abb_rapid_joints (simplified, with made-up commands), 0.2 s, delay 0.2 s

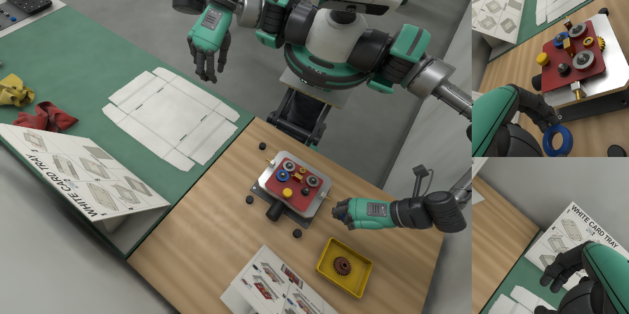R joints 119 52 -65 109 83 -104 55, 468 -179 359, 0 0 -100, 100 -1 0, 23, tips 15 28 124, 24 66 126, 6 66 125, -10 40 66, -21 39 60. L joints 107 69 -95 91 123 -70 -57, 516 284 117, 0 1 -100, -27 96 1, 33, tips 15 -22 124, 24 -70 126, 6 -69 125, -10 -41 57, -22 -41 52. Torso joints 218. Base. Camera 842 97 766, -43 -24 -87, -53 85 3
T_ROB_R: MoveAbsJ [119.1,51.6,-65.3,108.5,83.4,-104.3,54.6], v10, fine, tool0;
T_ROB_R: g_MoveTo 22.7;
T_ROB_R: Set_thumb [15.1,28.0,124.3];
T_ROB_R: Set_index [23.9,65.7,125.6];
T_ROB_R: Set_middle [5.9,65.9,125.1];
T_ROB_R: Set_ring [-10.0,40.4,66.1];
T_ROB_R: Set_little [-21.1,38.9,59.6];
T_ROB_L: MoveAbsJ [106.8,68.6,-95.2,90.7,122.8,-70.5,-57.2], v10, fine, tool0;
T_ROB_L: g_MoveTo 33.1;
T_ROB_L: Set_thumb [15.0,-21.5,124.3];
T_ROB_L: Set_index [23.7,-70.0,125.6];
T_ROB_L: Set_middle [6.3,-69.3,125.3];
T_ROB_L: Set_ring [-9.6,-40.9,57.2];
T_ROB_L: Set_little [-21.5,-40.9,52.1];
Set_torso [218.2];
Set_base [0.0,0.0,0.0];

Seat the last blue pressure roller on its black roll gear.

T_ROB_R: MoveAbsJ [119.0,51.6,-65.4,108.6,83.3,-104.2,54.6], v10, fine, tool0;
T_ROB_R: Set_thumb [15.3,27.6,124.3];
T_ROB_R: Set_index [23.9,66.4,125.6];
T_ROB_R: Set_middle [5.9,65.9,125.0];
T_ROB_R: Set_little [-21.3,38.2,59.2];
T_ROB_L: MoveAbsJ [108.3,63.3,-93.9,100.0,118.7,-65.5,-42.2], v300, fine, tool0;
T_ROB_L: g_MoveTo 18.4;
T_ROB_L: Set_thumb [15.9,-34.1,121.4];
T_ROB_L: Set_index [22.7,-62.4,123.9];
T_ROB_L: Set_middle [6.2,-64.0,123.3];
T_ROB_L: Set_ring [-10.4,-41.6,56.7];
T_ROB_L: Set_little [-21.4,-41.6,50.8];
Set_torso [219.3];
Set_base [0.1,0.0,0.0];
